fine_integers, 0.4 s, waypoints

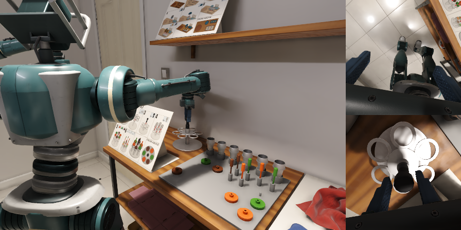R 536 -425 172, -1 0 -100, -96 -28 1, 42. L 309 170 389, 0 0 -100, 0 -100 0, 110. Base. Camera -552 -432 511, 96 8 -28, 8 -100 -1
53644,-42497,17155,25094,-18790,-155,4202,30871,17038,38923,-31416,-10,19,11000,0,0,0

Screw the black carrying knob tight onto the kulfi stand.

53593,-42531,17113,30899,-5983,-115,4202,30872,17030,38911,-31415,-9,18,11000,-3,-2,0
